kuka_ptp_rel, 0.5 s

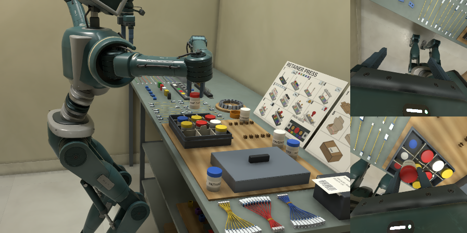R joints 95 51 -85 117 -84 96 26, 396 -190 163, 1 -1 -100, 66 -75 1, 43. L joints 13 128 26 131 -36 91 -134, 240 258 325, 0 0 -100, 0 -100 0, 110. Torso joints 339. Base. Camera -271 -1431 566, 40 85 -34, 91 -41 4

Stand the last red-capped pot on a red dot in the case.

R: PTP_REL {A1 -1.40, A2 -1.18, A3 0.04, A4 10.19, A5 -0.31, A6 -1.82, A7 11.56}
R: GRIP(39.6)
